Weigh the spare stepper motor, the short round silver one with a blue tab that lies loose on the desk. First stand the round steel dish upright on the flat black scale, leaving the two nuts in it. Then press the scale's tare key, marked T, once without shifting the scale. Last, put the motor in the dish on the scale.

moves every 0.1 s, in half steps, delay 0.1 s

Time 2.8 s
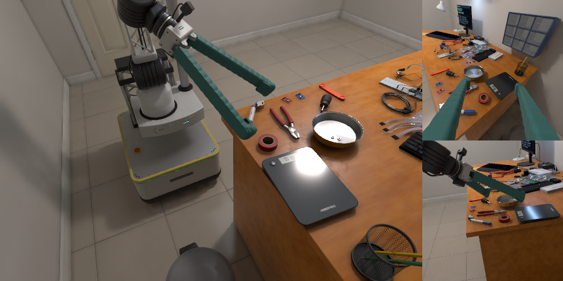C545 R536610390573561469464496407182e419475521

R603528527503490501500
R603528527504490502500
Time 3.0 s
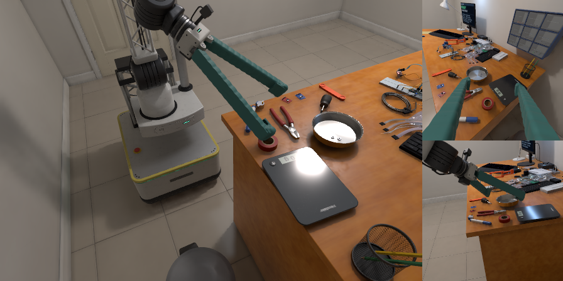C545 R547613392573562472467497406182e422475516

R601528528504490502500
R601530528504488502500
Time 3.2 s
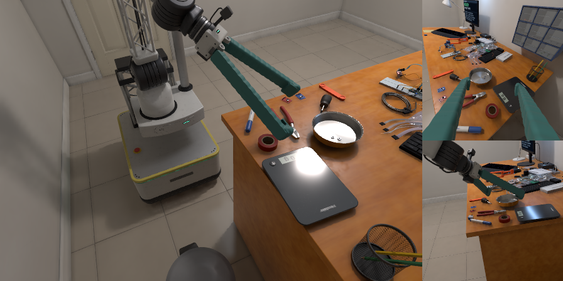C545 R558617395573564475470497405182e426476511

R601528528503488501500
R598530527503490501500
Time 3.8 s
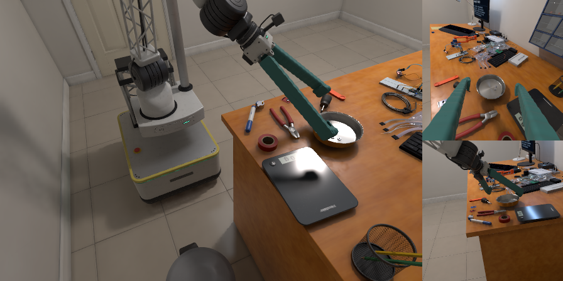C545 R585624403572568484478499402182e441479499

R518504505
R504498502501498497500
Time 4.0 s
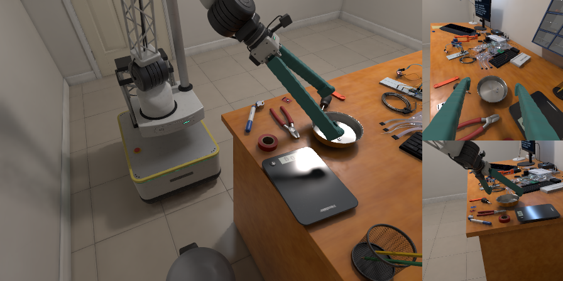C545 R588625403572568484479499402182e442479499

hold
hold
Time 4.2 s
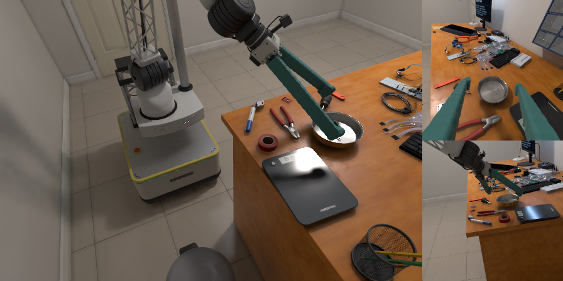C545 R588625403572567484479500402182e442479498

hold
R508514497
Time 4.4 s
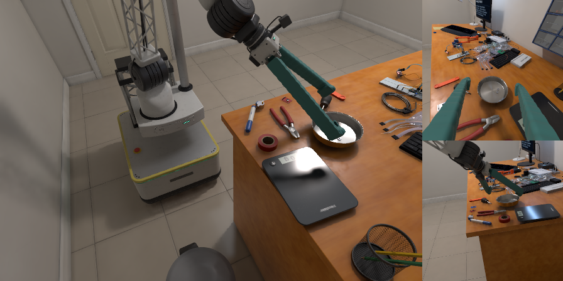C545 R588625403573567485480500402182e442479498

R515530494
R522544493
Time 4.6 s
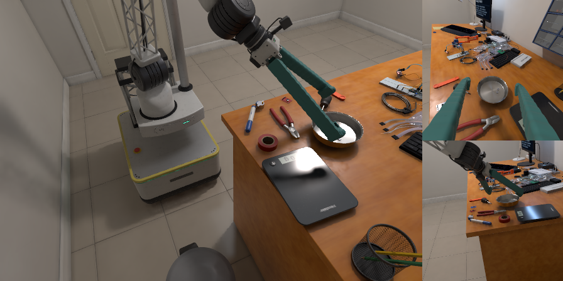C545 R589628402572567485480500402182e445480496

R522546493
R520542494
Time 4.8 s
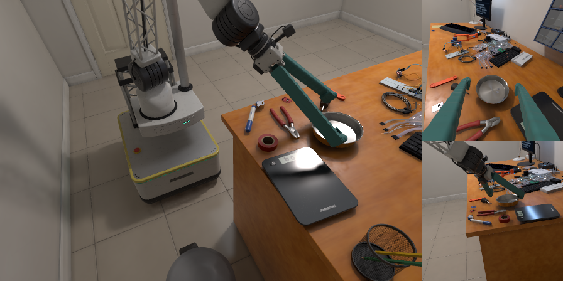C545 R592633402572567485480500402182e448482492

R514532495
R506514498
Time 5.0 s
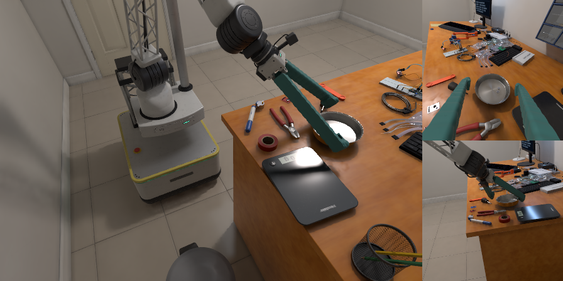C545 R593637401573567485480500402182e451483490

R502504499
R500500500
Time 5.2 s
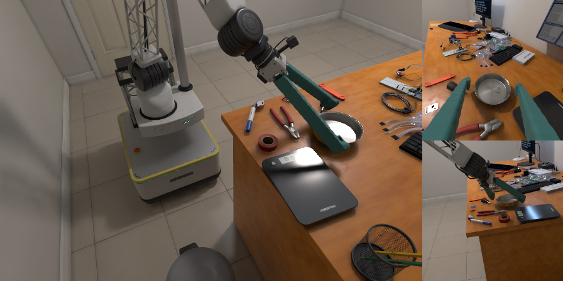C545 R594637401573567485480500402182e451483490

R500500500502500499460
R500500500502500499460
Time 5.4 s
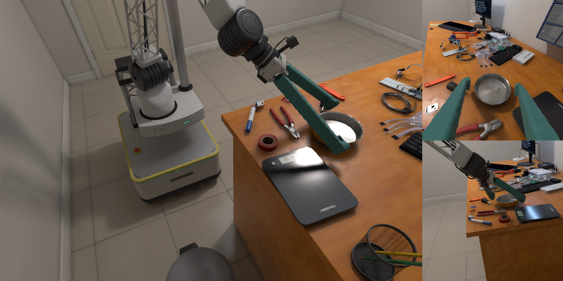C545 R594637401573567485480500402182e451483489

R500500500500500500460
hold
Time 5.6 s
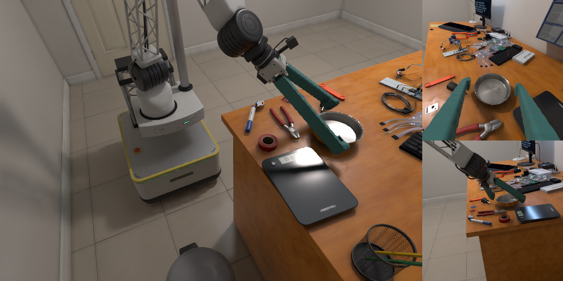C545 R594637401573567485480500402182e451483489

hold
hold
hold
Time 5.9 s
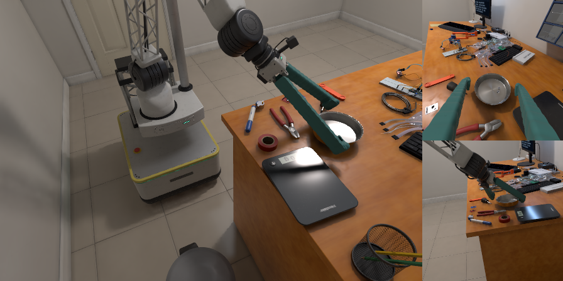C545 R594637401573567485480500402182e451483489

R500500500500500500460
R500500500500500500460
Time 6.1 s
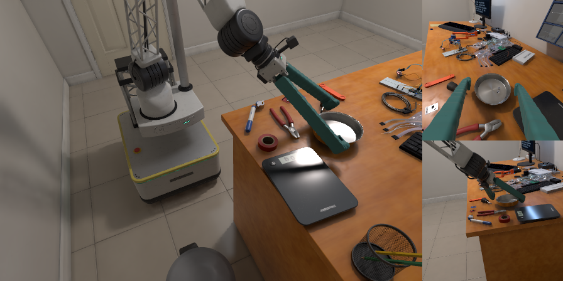C545 R594637401573567485480500402170e451483489

R500500500500500500464
hold
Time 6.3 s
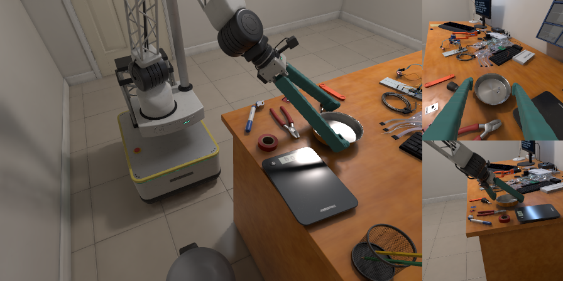C545 R594637401573567485480500402152e451483489

hold
hold
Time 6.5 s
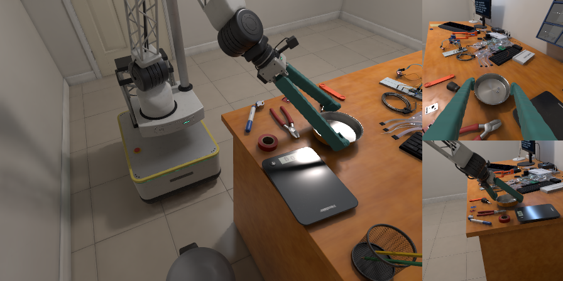C545 R594637401573567485480500402148e451483489

hold
hold
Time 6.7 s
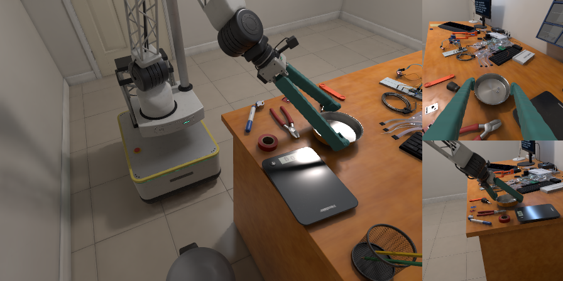C545 R594637401573567485480500402147e451483489

hold
R500482500
R499460498500502500500
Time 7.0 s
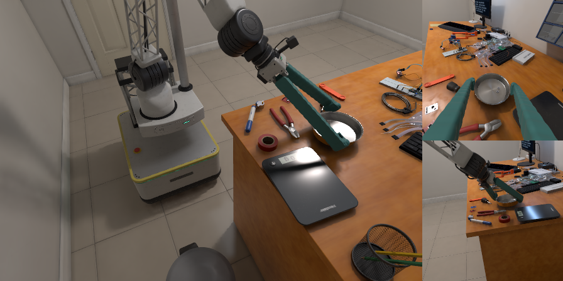C545 R594637401573567485480500402147e451483490

R490434490500508500500
R484422477500510500500
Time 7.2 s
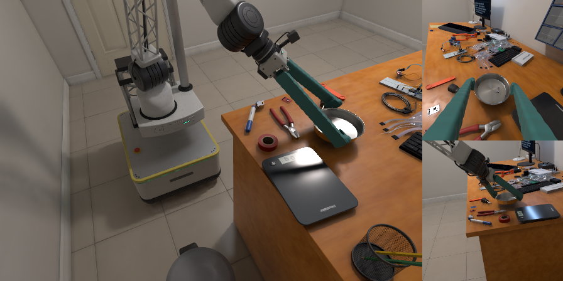C545 R593630400572567483477500403147e448481493

R466438450499510498500
R452468422499510498500
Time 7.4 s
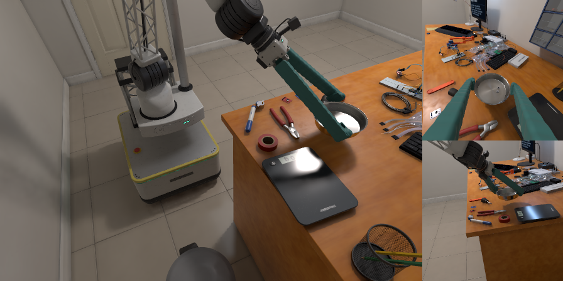C545 R590623396571567481474500403147e444480496

R441488410499512498500
R439496406498512501500
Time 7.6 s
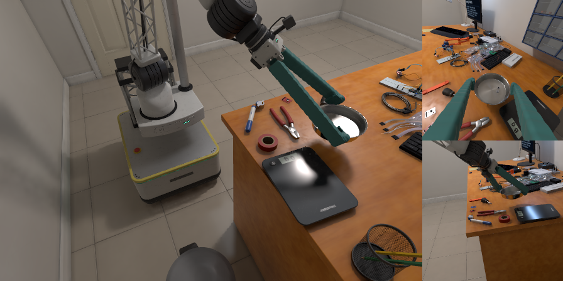C545 R584622386571567479471501404147e443480493

R439498406498512501500
R440500408498512501500
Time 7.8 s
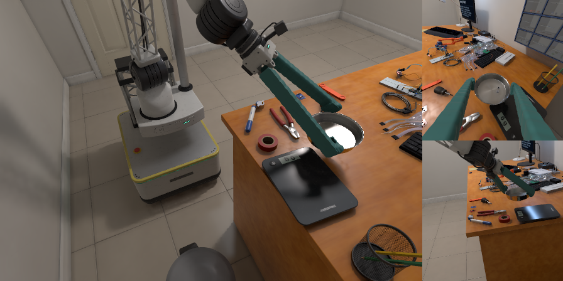C545 R577622376571567477468501405147e442481490

R440500408498512501500
R443504408497512502500
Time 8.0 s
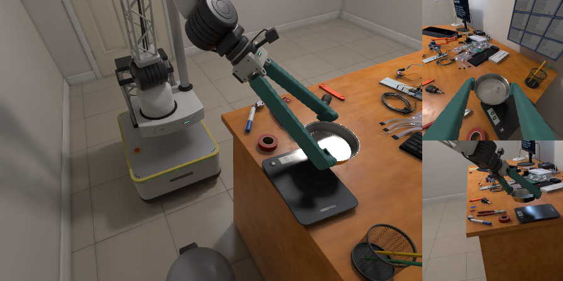C545 R570622366570567474464501407147e441482486

R447514418497512502500
R456524431498512501500
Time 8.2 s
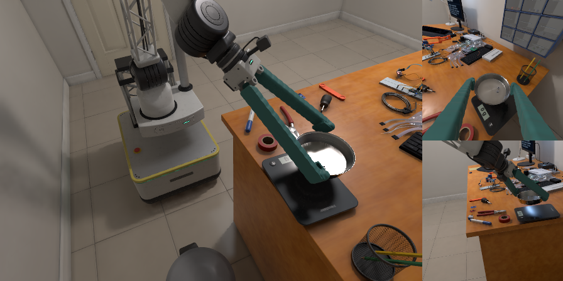C545 R564623357569567472461501408147e441483482

R469526451498510501500
R480522470
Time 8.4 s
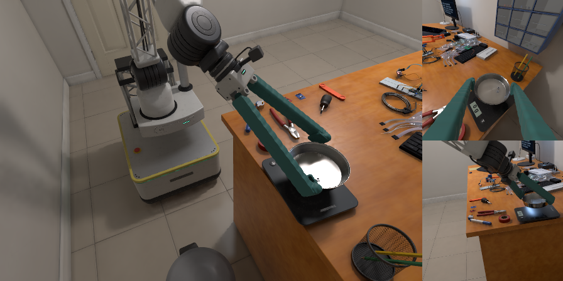C545 R561626351568567470458501409147e441484479

R489510488
hold
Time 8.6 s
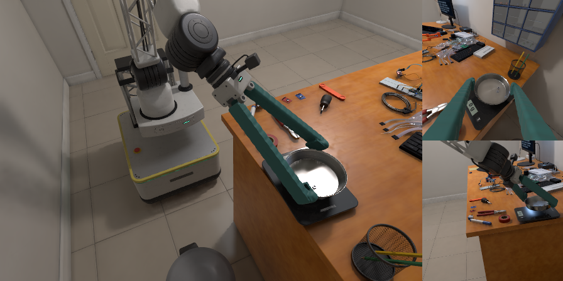C545 R559628350567567468457500410147e441484478

hold
R501498502
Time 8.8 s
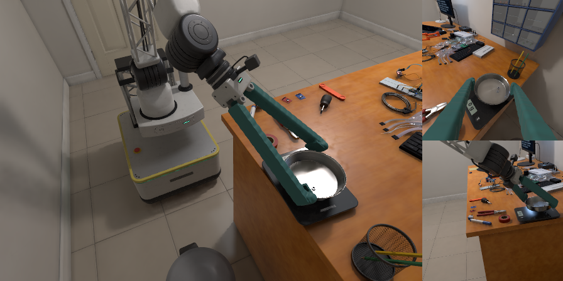C545 R559628350567567468457500410147e441484478

R502500499
R504508499
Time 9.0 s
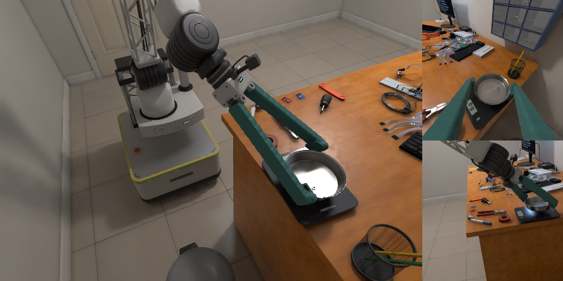C545 R559628350567567468457500410147e441484478

R509518499500502500500
R507522500
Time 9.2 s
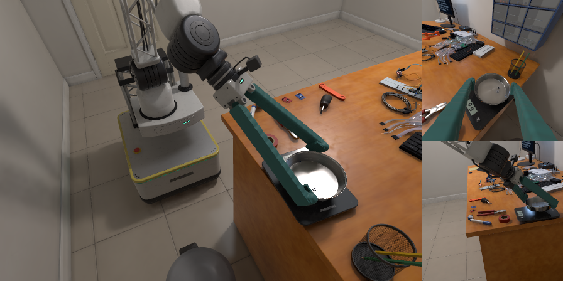C545 R560630350567567468457500410147e442485477

R503522501500500500522
hold
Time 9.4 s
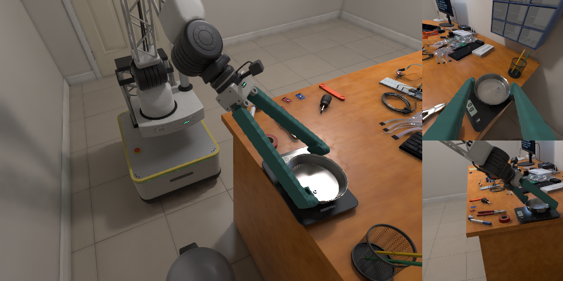C545 R561632350567567468456500410147e443485476

hold
R500500500
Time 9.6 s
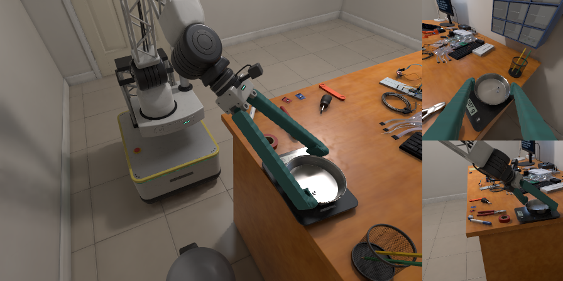C545 R561633350567567468457500410151e443485475

hold
R500500500
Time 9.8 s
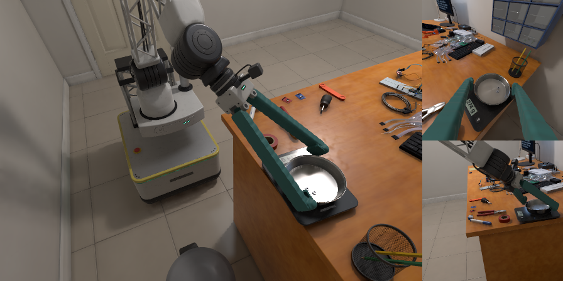C545 R561633350567567468457500410167e443485475

hold
hold
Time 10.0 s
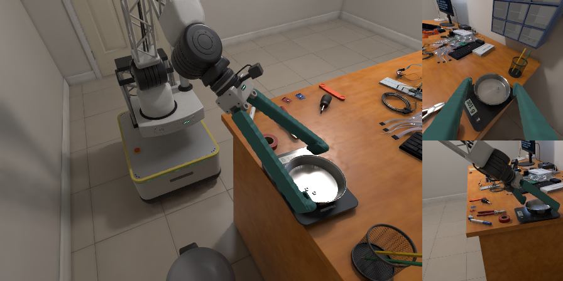C545 R561633350567567468457500410169e443485475

hold
hold
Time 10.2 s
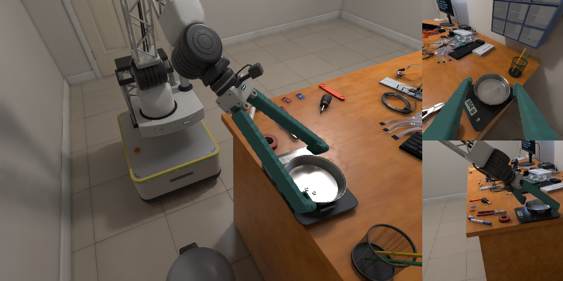C545 R561633350567567468457500410169e443485475

R497482502
R491462504499502498460
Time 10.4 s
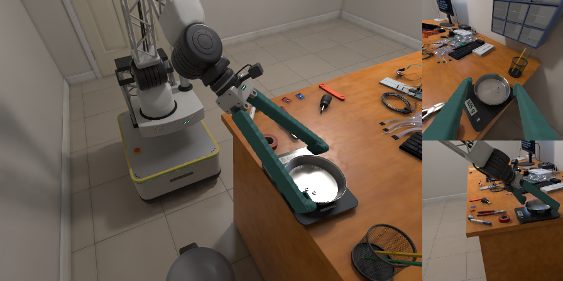C545 R561632350567567468457500410169e443485476

R484446508499502498460
R478448515499502498460
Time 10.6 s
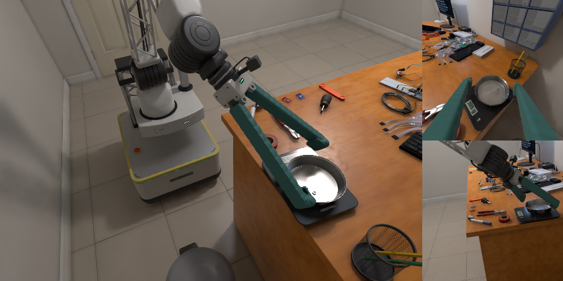C545 R559626351567567467456500410169e440483480

R472460524
R466480532499500498460
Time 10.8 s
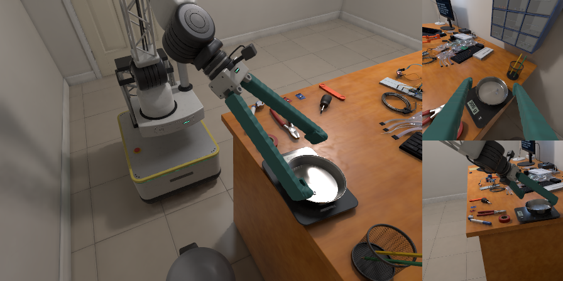C545 R556621353567566466455500411158e437482485

R464494536500500500460
R461502539502502499460
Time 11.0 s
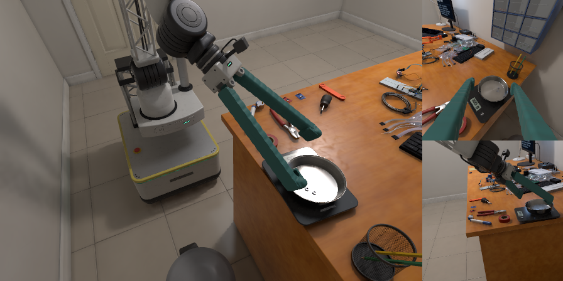C545 R552621357567565466455499411141e435480489

R461504539502502499460
R461506539500500500460
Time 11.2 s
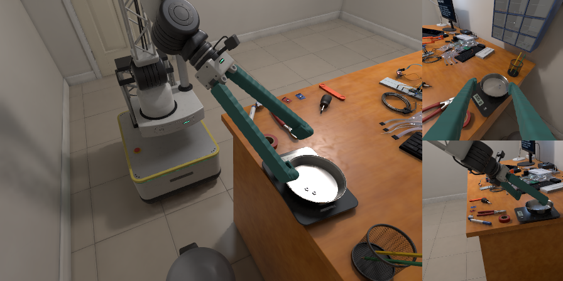C545 R548621361568565465454500411126e432479493

R463512537500500500460
R466518535500500500460
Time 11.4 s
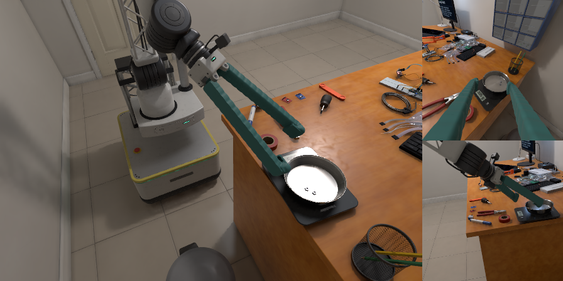C545 R544622365568564465454500411109e430478497

R472526526501500502460
R481532518501500502460
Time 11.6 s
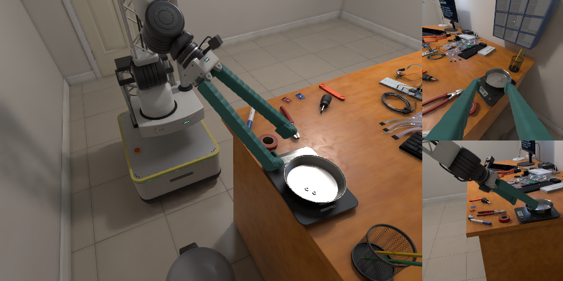C545 R541624368568564464454500411091e429478499

R490540510501500502460
R495540506500502500460
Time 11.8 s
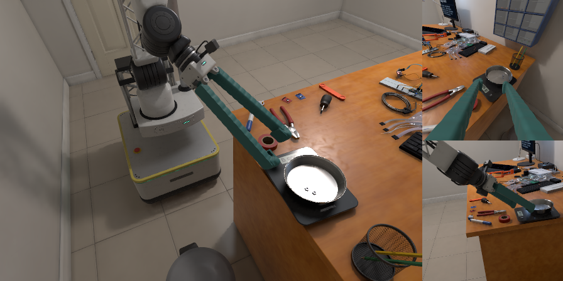C545 R540628369568564464454500411073e429478497

R498538504500502500460
R500530500500500500460
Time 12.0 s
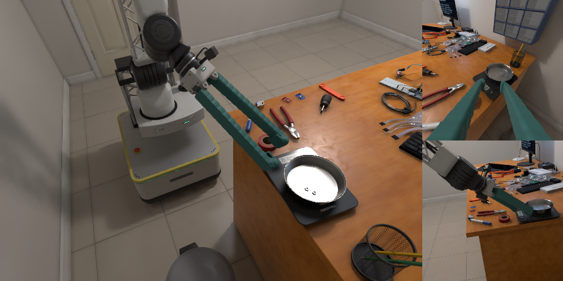C545 R539632370568564463453500412055e430478495

R500520500501500502460
R500508500501500502460
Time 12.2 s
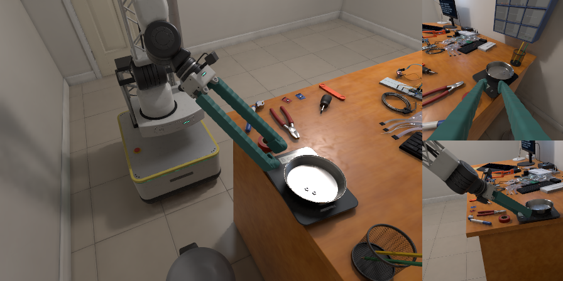C545 R539635370568564464453500412037e431479493

R501500502500500500463
hold
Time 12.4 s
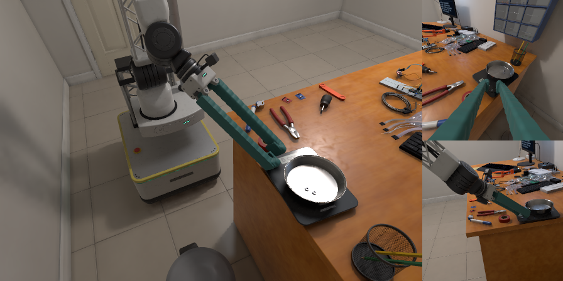C545 R540635370568564464453500412019e431479493

hold
hold
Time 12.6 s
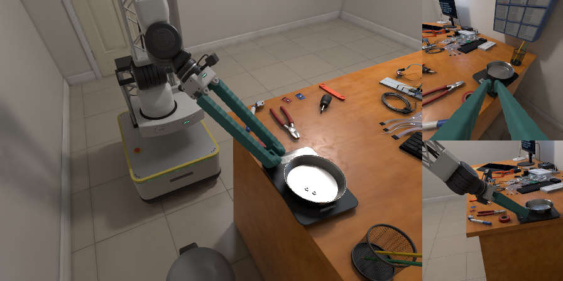C545 R540635370568564464453500412001e431479493

R499506498
R499512498501498502500
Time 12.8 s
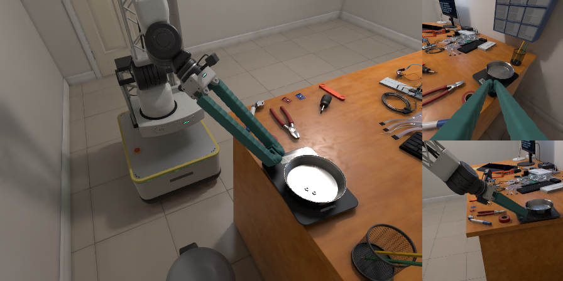C545 R540636370568564464453500412000e431479493

R500514500
R498512501
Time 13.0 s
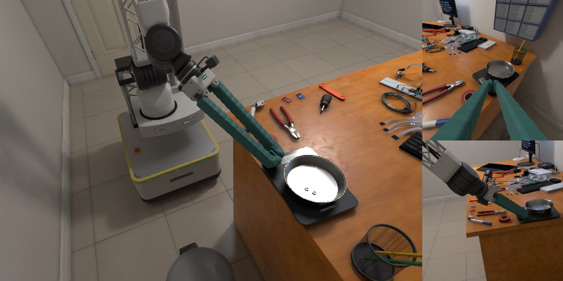C545 R540637370568564465454500411000e431479492

R498510501
R500504500
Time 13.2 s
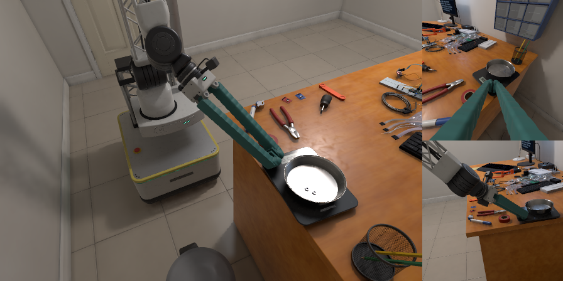C545 R539638370568564465454500411000e432479491

R500494500
R500482500
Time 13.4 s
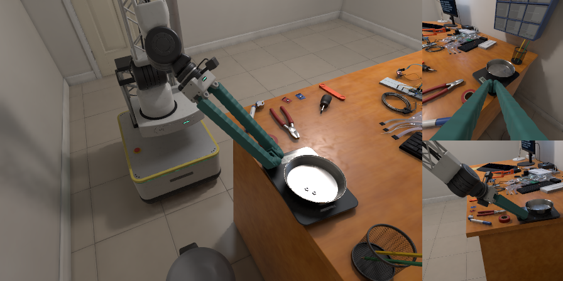C545 R539637370568564465454500411000e431479492

R500468500
R500462500
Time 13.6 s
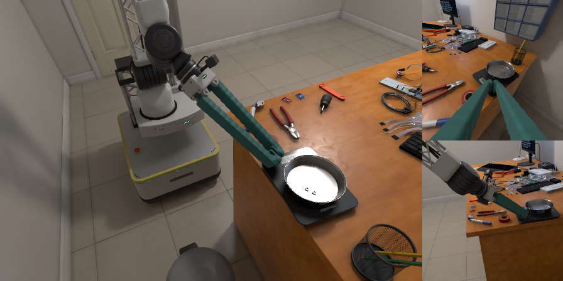C545 R539634370568565465454500411000e431479494

R500474500
hold
